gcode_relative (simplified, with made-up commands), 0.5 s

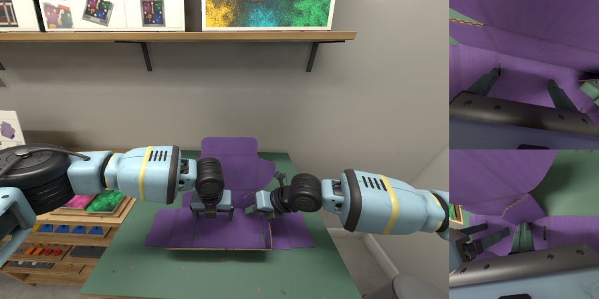R 530 -68 25, 27 56 -78, 22 -83 -52, 0. L 511 52 16, 13 0 -99, 1 -100 0, 100. Base. Head 2 34. Camera 209 3 486, 83 3 -55, 4 -100 0

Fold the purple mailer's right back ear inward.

T1 G91 G1 X6.7 Y10.3 Z-1.0 A-0.4 B-0.3 C-0.4 S0.0
T2 G91 G1 X0.0 Y0.0 Z0.0 A0.0 B0.0 C0.0 S100.0
